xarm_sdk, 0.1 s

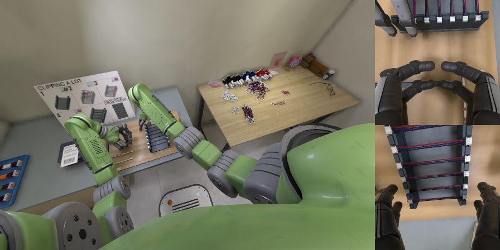R 549 81 66, 0 -1 -100, 0 100 -1, 126, tips 18 -78 144, 18 79 144, -18 79 144, -18 -78 144. L 486 229 51, 3 -46 -89, -100 -2 -3, 8, tips 18 12 131, 18 -12 131, -18 -12 131, -18 12 131. Base. Camera 101 -15 714, 51 -14 -85, -25 -97 0
right.set_servo_cartesian([549.1, 80.6, 65.7, -179.4, 0.0, 179.9])
right.set_gripper_position(850)
right.move_thumb(18.1, -78.1, 144.2)
right.move_index(18.4, 78.5, 144.3)
right.move_middle(-18.4, 78.6, 143.8)
right.move_ring(-18.4, -78.1, 144.2)
left.set_servo_cartesian([485.9, 228.9, 51.0, -178.1, -27.4, -90.0])
left.set_gripper_position(56)
left.move_thumb(18.4, 12.4, 130.6)
left.move_index(18.4, -12.0, 130.6)
left.move_middle(-18.4, -12.2, 130.6)
left.move_ring(-18.4, 11.9, 130.5)
base.move(0.0, 0.0, 0.0)

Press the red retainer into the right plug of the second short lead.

right.set_servo_cartesian([548.8, 79.4, 58.5, -179.9, 0.0, 179.9])
right.set_gripper_position(849)
right.move_thumb(18.0, -78.3, 144.1)
right.move_index(18.4, 79.4, 144.0)
right.move_middle(-18.4, 78.1, 144.5)
right.move_ring(-18.4, -78.2, 144.2)
left.set_servo_cartesian([464.1, 227.7, 46.8, -179.1, -27.9, -87.8])
left.set_gripper_position(58)
left.move_thumb(18.4, 11.6, 130.5)
left.move_index(18.4, -11.7, 130.2)
left.move_middle(-18.4, -12.0, 130.4)
left.move_ring(-18.4, 12.4, 130.7)
